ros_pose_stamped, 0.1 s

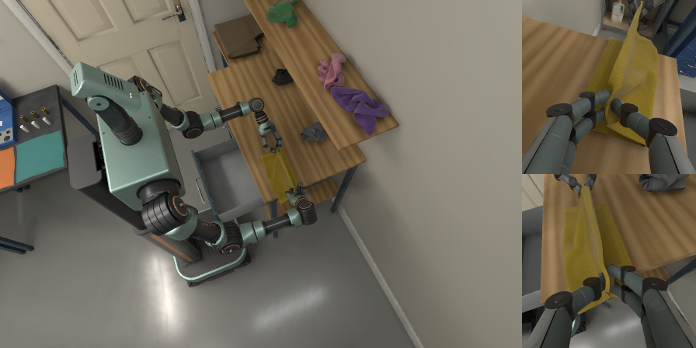R 538 -130 875, 12 72 -68, 97 -23 -8, 0, tips 0 -7 146, 12 5 147, -12 5 147. L 542 107 870, 11 -73 -68, -97 -23 9, 0, tips 0 10 146, 12 -7 147, -12 -5 147. Base. Camera 274 -607 2148, 11 43 -90, 93 -36 -6
right_pose: {position: {x: 0.5375, y: -0.1302, z: 0.8750}, orientation: {x: -0.731, y: -0.554, z: -0.287, w: 0.275}}
right_gripper: {position: 0.0000}
right_thumb: {thumb_x: 0.0000, thumb_y: -0.0066, thumb_z: 0.1456}
right_index: {index_x: 0.0115, index_y: 0.0045, index_z: 0.1474}
right_middle: {middle_x: -0.0115, middle_y: 0.0047, middle_z: 0.1468}
left_pose: {position: {x: 0.5423, y: 0.1067, z: 0.8701}, orientation: {x: 0.729, y: -0.554, z: 0.289, w: 0.278}}
left_gripper: {position: 0.0000}
left_thumb: {thumb_x: 0.0000, thumb_y: 0.0101, thumb_z: 0.1456}
left_index: {index_x: 0.0115, index_y: -0.0067, index_z: 0.1467}
left_middle: {middle_x: -0.0115, middle_y: -0.0053, middle_z: 0.1469}
base: {forward: 0.0000, left: 0.0000, turn_left: 0.000}

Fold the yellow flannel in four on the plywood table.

right_pose: {position: {x: 0.5489, y: -0.1301, z: 0.8623}, orientation: {x: -0.739, y: -0.545, z: -0.279, w: 0.281}}
right_thumb: {thumb_x: 0.0000, thumb_y: 0.0167, thumb_z: 0.1322}
right_index: {index_x: 0.0115, index_y: -0.0150, index_z: 0.1370}
right_middle: {middle_x: -0.0115, middle_y: -0.0131, middle_z: 0.1373}
left_pose: {position: {x: 0.5554, y: 0.1077, z: 0.8584}, orientation: {x: 0.737, y: -0.546, z: 0.281, w: 0.284}}
left_thumb: {thumb_x: 0.0000, thumb_y: -0.0130, thumb_z: 0.1327}
left_index: {index_x: 0.0115, index_y: 0.0108, index_z: 0.1380}
left_middle: {middle_x: -0.0115, middle_y: 0.0121, middle_z: 0.1379}
